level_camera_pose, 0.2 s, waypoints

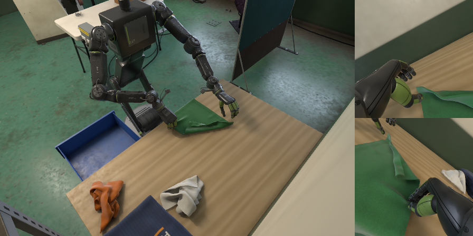R -69 1028 835, 14 99 2, 72 -9 -69, 0, tips 16 37 125, 22 51 126, 5 49 125, -13 47 121, -28 49 109. L 255 973 850, 18 82 -54, -58 53 62, 50, tips 15 -14 124, 21 -81 125, 4 -78 125, -13 -79 121, -28 -80 109. Base. Camera 1849, -3 76 65, 100 5 0
R483757459514599502572491431000t500500500i500500500m500500500r500500500l500500500 L564743463518582446442553562050t500500500i500500500m500500500r500500500l500500500 B500500500

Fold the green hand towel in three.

Rt504535482i496480490m500490495 L563743463516584448441551563051t500501500m500498500r500499500l500498500
